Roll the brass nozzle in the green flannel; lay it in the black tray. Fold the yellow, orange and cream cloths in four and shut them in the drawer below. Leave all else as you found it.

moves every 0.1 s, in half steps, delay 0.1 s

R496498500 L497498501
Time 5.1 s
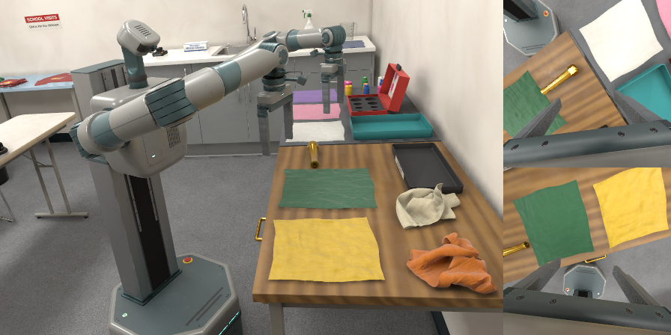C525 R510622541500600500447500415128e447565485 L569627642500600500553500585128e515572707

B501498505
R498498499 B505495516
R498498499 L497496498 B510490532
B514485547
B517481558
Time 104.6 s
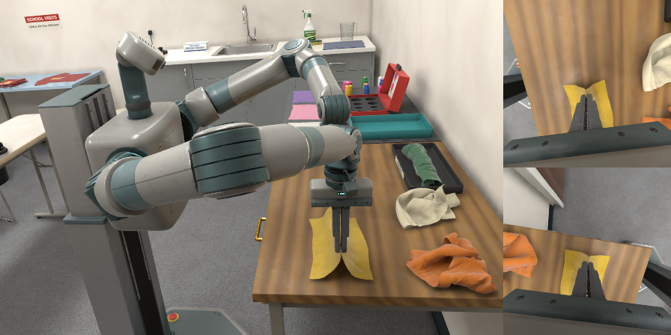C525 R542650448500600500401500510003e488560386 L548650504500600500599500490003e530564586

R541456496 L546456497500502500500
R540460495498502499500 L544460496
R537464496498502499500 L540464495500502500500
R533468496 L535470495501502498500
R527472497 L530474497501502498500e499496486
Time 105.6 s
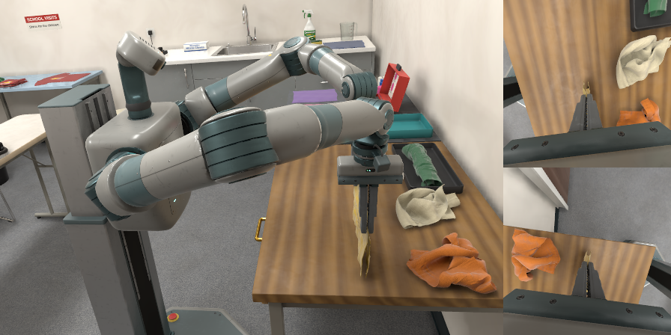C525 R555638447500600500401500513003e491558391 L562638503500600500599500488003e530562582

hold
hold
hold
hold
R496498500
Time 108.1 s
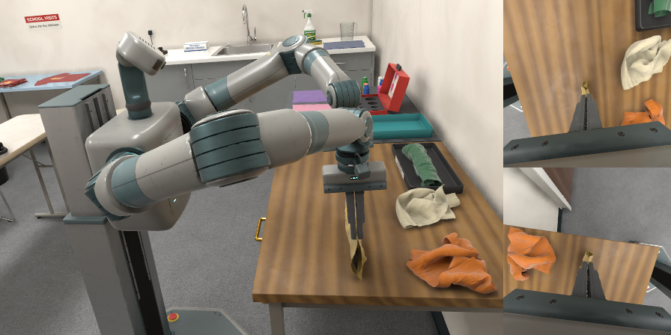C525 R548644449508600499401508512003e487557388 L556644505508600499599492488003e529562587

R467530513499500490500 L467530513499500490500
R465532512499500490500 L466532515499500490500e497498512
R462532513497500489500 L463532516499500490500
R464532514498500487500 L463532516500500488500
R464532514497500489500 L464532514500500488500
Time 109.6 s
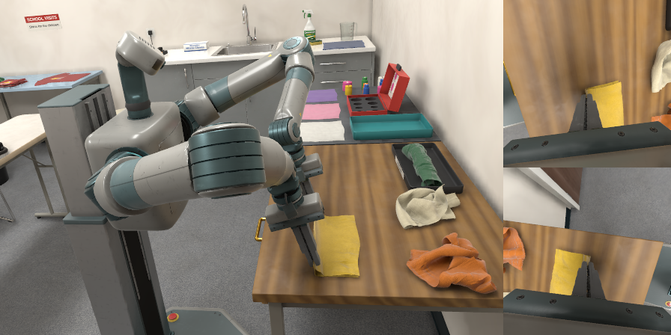C525 R525666455529596497405529512003e487561385 L533666511529596496595471488003e530563588

R479510504499500497513 L478510506499500497513
R485504503 L485504505
R489498503498500499513 L489498503500500500504
R491488504499500502500 L492490502
R491480504501500503503 L490480501501500503504
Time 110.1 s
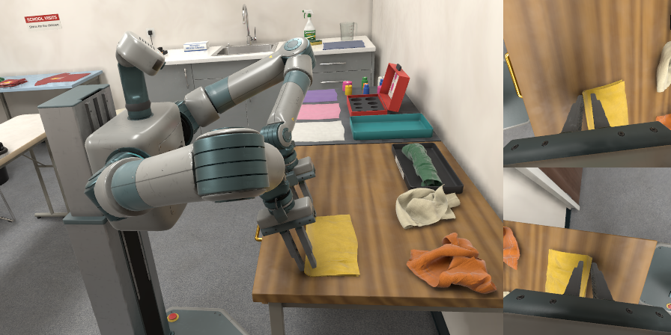C525 R522668456531595496406531512019e488563385 L529668512531595496594469489019e530564587

R489468503501500505500e484476500 L490468501500500507500
R489464503502500508504e480470498 L490462501501500510503
R492464502501500510500 L492464502501500510500
R494472503 L492472502
R496482502500500504500 L495484501
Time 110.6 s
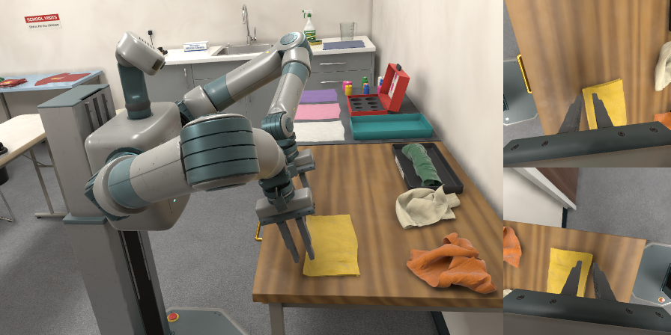C525 R520661456525597497404526512026e485558385 L527661512525597497596475488026e528560589

hold
R497496501
hold
hold
B500496500
B502483500
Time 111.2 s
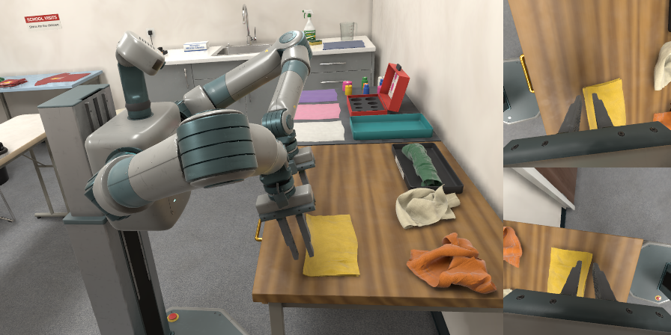C525 R520660456524597497404524512026e484556384 L527660512525597497596475488026e528559589

B504468501
L498498492502500501500 B505458501
B505458501
B504467501
B502484501
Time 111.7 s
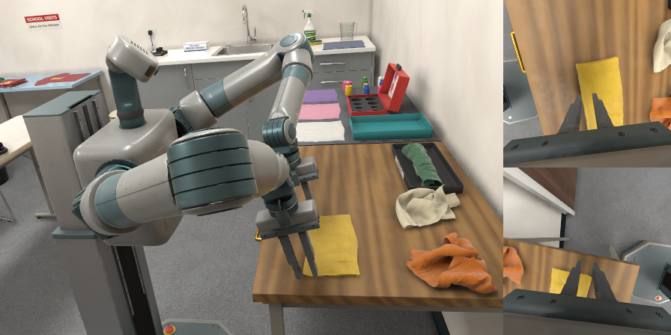C525 R520660435524597498404524512026e484556365 L527660491524597498596476488026e527559570

hold
hold
hold
hold
hold
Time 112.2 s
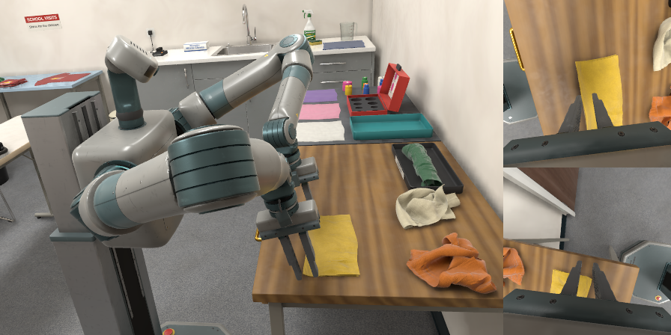C525 R520659437524597497404524511026e485556365 L527660493524597497596476489026e527559570

hold
hold
hold
hold
hold
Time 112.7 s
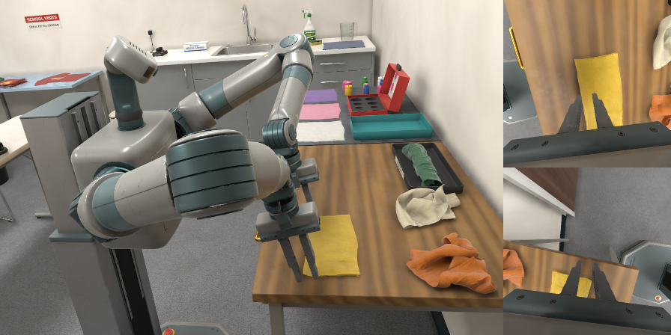C525 R520660436524597497404524512026e484556364 L527660492524597497596476489026e527559569

hold
R504488498500496500500 L503490499499500502500
R509476496499494502500 L509478496500500504500
R521460492497488501500 L520466493500500507500
R529450487496484502500 L527458490502502508500
R535448483495480501500 L534460490503502511500
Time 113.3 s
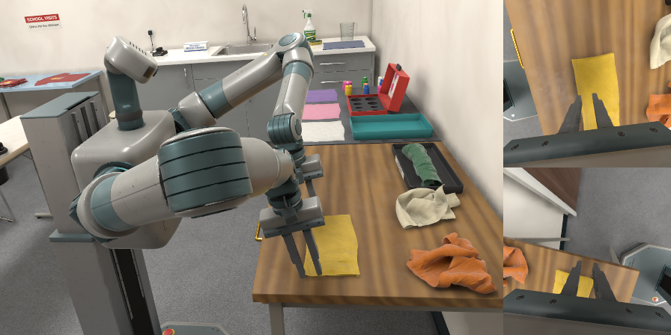C525 R522655435524597497403524507026e482555363 L529656491521598497597479489026e526558570

R540454484494478503500 L539466485503502511500
R543466481495474501500e493494500 L544480484501502510500
R550478483493472500503 L551492481500502507503
R556484479493470500500 L561498478500502507500
R563484479491468499500 L570500471502504508500e516524468
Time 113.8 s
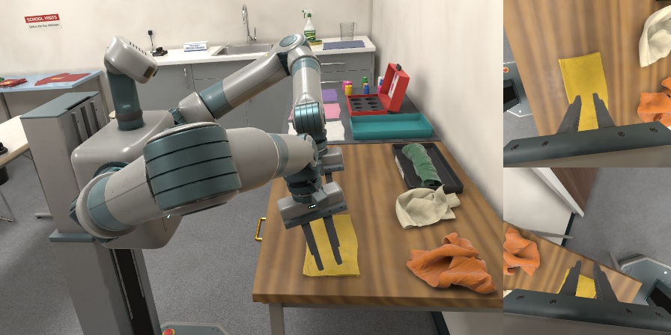C525 R532647431523597497403522487029e479553362 L539651487513599498598487487029e527559570

R570486476491468499500 L580500466500504507500
R575486474491466499500 L584500463501504505500
R582486474491466499500 L589500462501502505500
R586486476491466499503e529518514 L592500461501504505503
R589488475491466499500e531518518 L593500459501504505500
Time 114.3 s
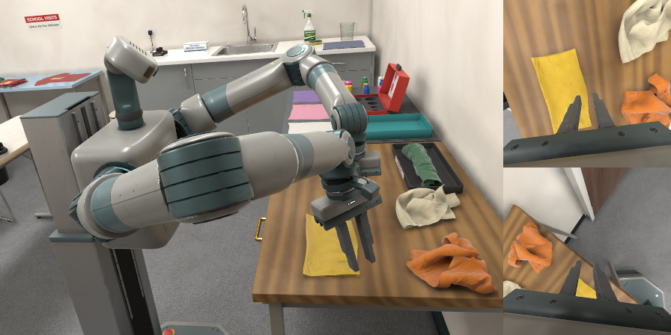C525 R550644425523597497410520461029e482556363 L558651480506600499598494484029e531566562

R590490474491466499504e532518521 L592500461500504504500
R591490472492466498500e535522523 L588500461500502504500
R590488474490464497503 L581500464500502504500
R589490475490464497500 L573500466501502503500
R586490476489466498500 L565500468500502500503e502534418
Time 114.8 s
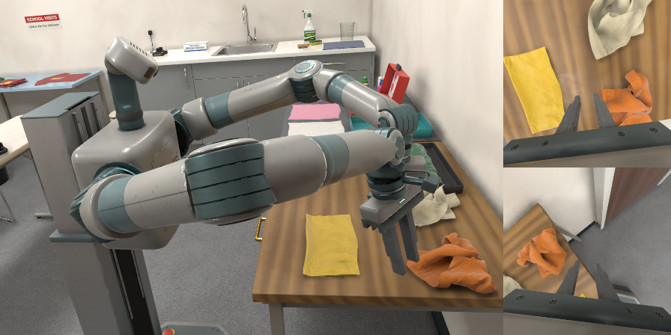C525 R573642418524597497426516435035e491561368 L580652470500600500598500481032e535576542

R580492477491468499500 L552502475500502500500e497526426
R574492481491468499500 L540502479e495524437
R568492482492468498500 L526508483
R560492484492468498504 L518516485
R552494486492470498500 L513524489
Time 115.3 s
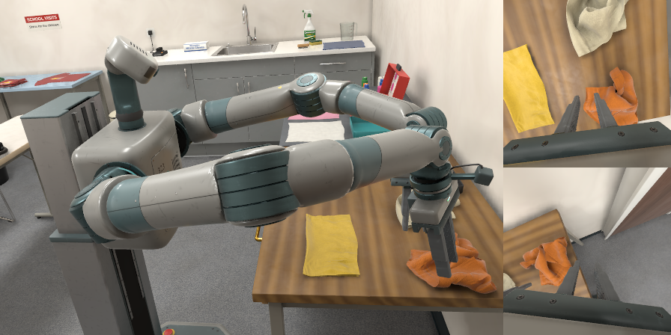C525 R590641414524597497445512418036e498566374 L590654465499600500598501480035e534581530

R543496490492472498504 L508530491
R530496492492474498500 L506530494
R518496497492476498500 L502524497
R510496499494482499500 L501512498
hold
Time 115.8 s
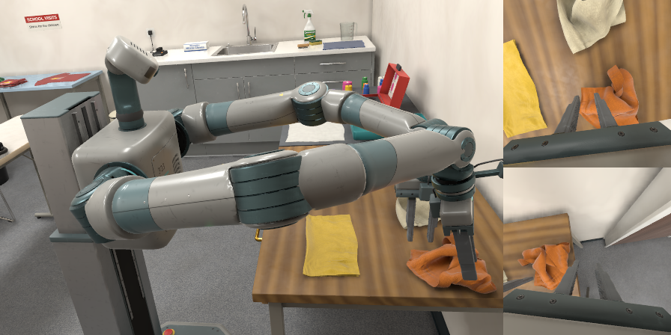C525 R596641412526597497461508408040e501569377 L591659463500600500598500480035e534585527

R499496502
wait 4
R498496503
hold
hold
L498506503500502500500
L499516502500504500500
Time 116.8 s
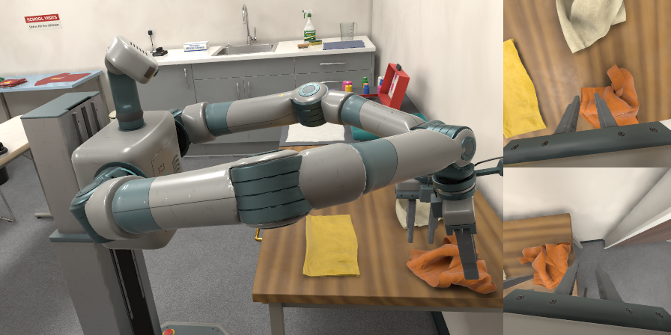C525 R597641412526597497463507407040e502569378 L592660463500600500598500480035e534586527

L498530499500506500500
L498538499500508500500
L500540500500508500500
L500536500500508500500
L500526500
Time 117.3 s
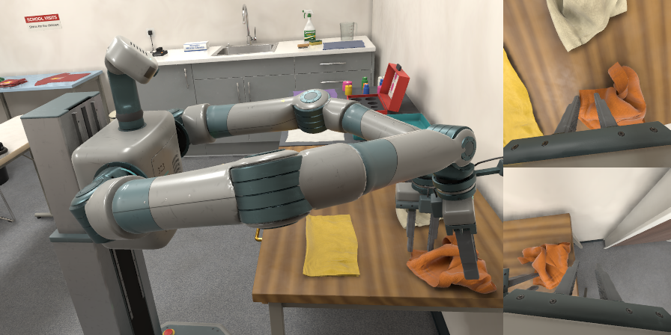C525 R597641412526597497463507407040e502569378 L592668463500600500597501474035e535592526

L499518502
L498512503
L498508503
L498502503500500500497
L498502503500500500493
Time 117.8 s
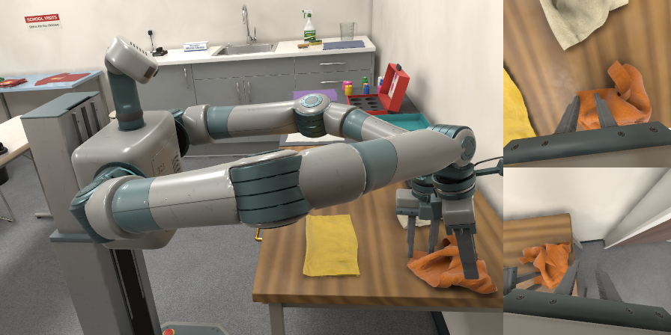C525 R597640412526597497463507407040e502569378 L592671462500600500596500474034e535593525

hold
L496504502500500500497
hold
L496504502500500500495
hold
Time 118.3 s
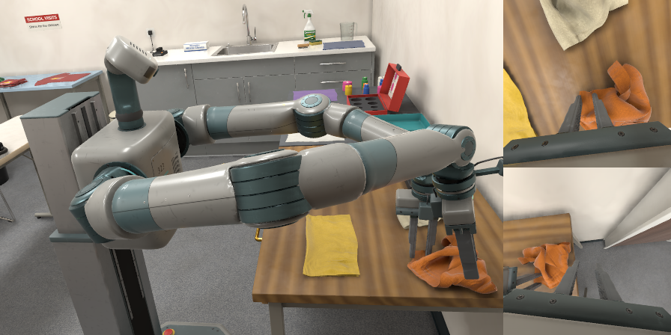C525 R597640412526597497463507407040e502569378 L592671462500600500596500474022e535593525

L498504503500500500492
hold
L498504503500500500494
hold
L496504502500500500495
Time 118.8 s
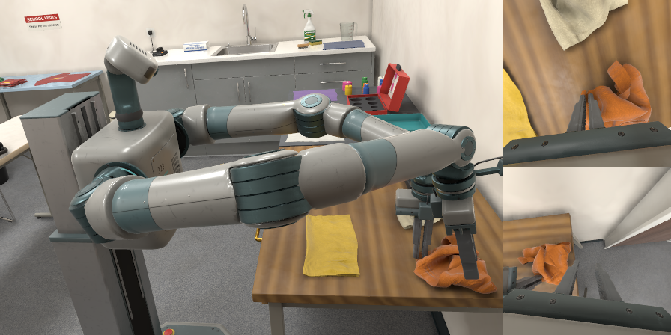C525 R597640412526597497463507407040e502569378 L592671462500600500596500474008e535593525

hold
hold
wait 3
L495498504e497496494
L494490506e499492495
L494476506
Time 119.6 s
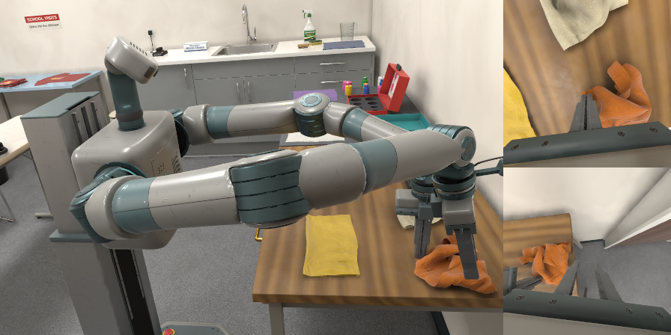C525 R597641412526597497463507407040e502569378 L592671462500600500596500473002e535592526

L493462508
L492454509
L491452511
L492452514500498500500
L492450521
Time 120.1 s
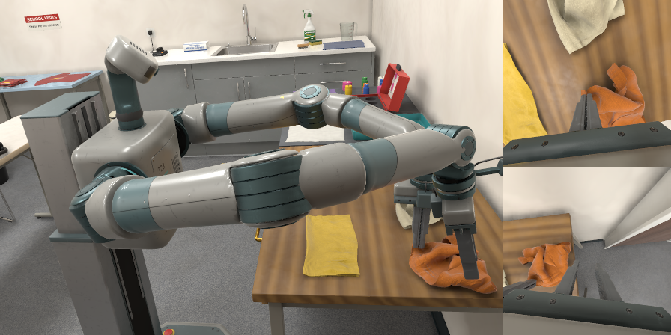C525 R597640412526597497463507407040e502569378 L591663464500600500596500474002e535588528

L492446530500496500500
L489442538499494502500
L488440544499494502500e498462538
L488438549500492500500
L489440551500492500500
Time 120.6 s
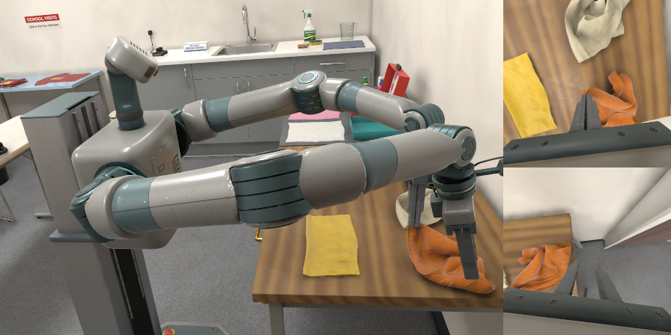C525 R597641412526597497463507407040e502569378 L589649472500600500598500478002e534577538

L488442549500492500500
L490448545500492500500
L491456539500494500500
L494466531
L493478524501496503500
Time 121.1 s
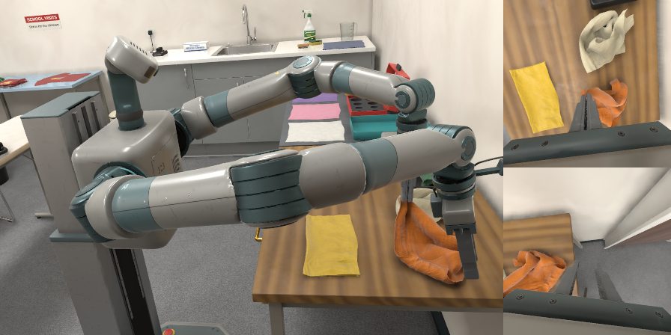C525 R597640412526597497463507407040e502569378 L587639481500600500599500483002e533571548

L495486513
L499494506500498500500
hold
L499498502
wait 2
L495494504
L493488505
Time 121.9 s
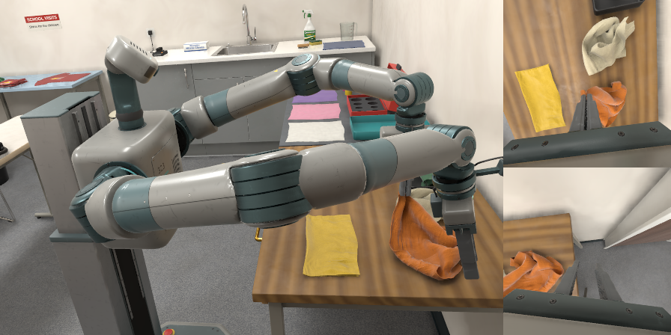C525 R597641412526597497463507407040e502569378 L587637482500600500599500484002e533570549

L490476508e496486500
L488468509
L484460512500498500500
L480454514
L479448516500498500500
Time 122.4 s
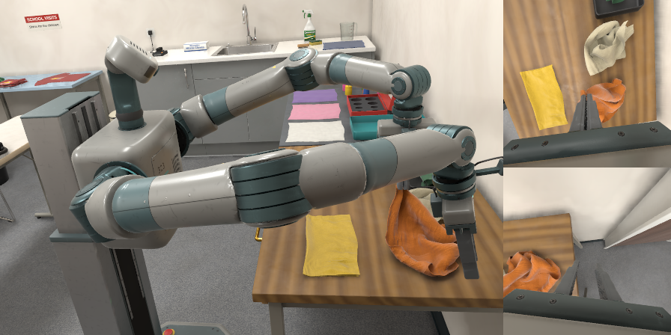C525 R597640412526597497463507407040e502569378 L585631484500600500599500485002e531565552

L479446516500498500500
L479446516
L479450516502496501500e488476505
L482454515e487476502
L484460512
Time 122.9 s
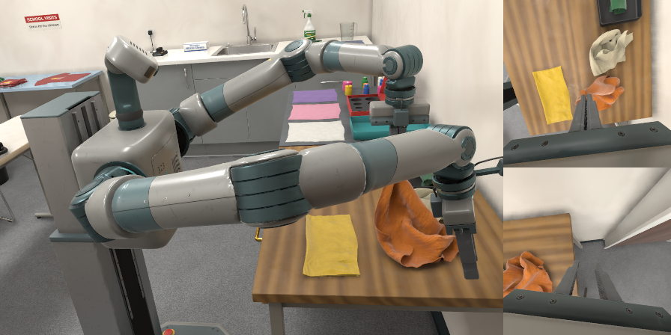C525 R597641412526597497463507407040e502569378 L581621487500600500599500486002e529560555

L488470509
L492478507
hold
hold
hold
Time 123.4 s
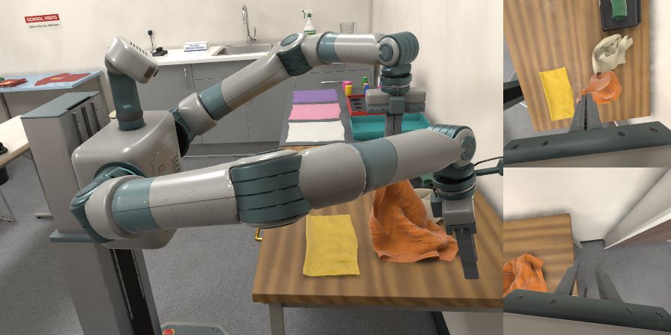C525 R597640412526597497463507407040e502569378 L579615488500600501599500487002e527556556

hold
hold
hold
hold
hold
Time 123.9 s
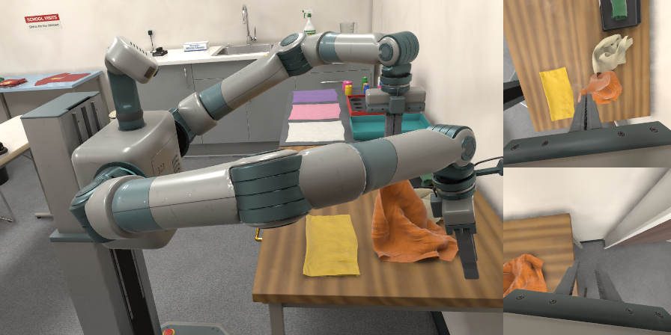C525 R597641412526597497463507407040e502569378 L579615489500600501599500487002e527556556

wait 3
R495498504509508505500 L496496502
R493498508516514509500 L496494502
R489500515522520513500 L496490502
R485502517523520516503 L498486503
R482504522525522517500 L497482505
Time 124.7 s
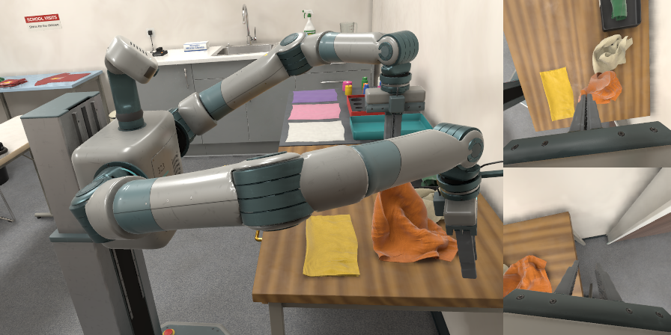C525 R596640413521598503456512411040e503571378 L579614489500600501599500487002e527556556

R480504526525522517500 L495478504
R478504529528524516500 L494476506
R475504532528524516500 L494474506
R474504533529524517500 L496472507
R473504535529526517500e504522493 L496470507
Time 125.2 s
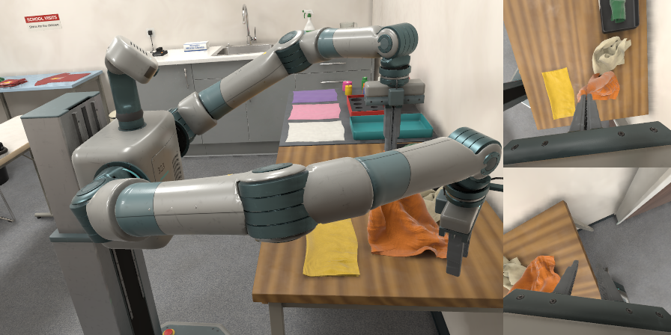C525 R591642419509597522437523425043e504576377 L578609490500600500599500487002e526554556

R472506537530526520500 L496468507
R472504539530526520503 L493468508
R471504541530526520500 L493468508
R471504541531526518500 L495468509e492486493
R471504541531528518500 L496468507
